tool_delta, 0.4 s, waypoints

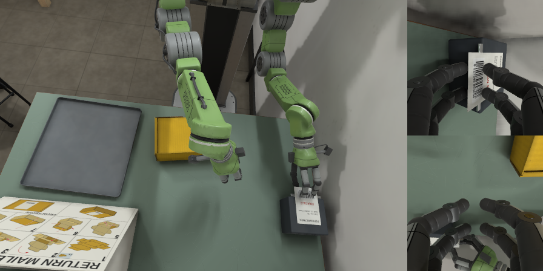R 148 653 196, 37 93 3, -9 0 100, 12, tips 18 -14 146, 18 14 146, -18 14 146, -18 -13 146. L 407 729 147, 18 56 -81, -4 -82 -57, 18, tips 18 17 146, 18 -17 147, -18 -17 147, -18 17 147. Base. Camera 808, 9 91 41, 100 -10 0

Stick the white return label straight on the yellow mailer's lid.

R500500500i500500500m500500500r500500500 L500500500500500500485t500492500i500508500m500508500r500492500 B500500500
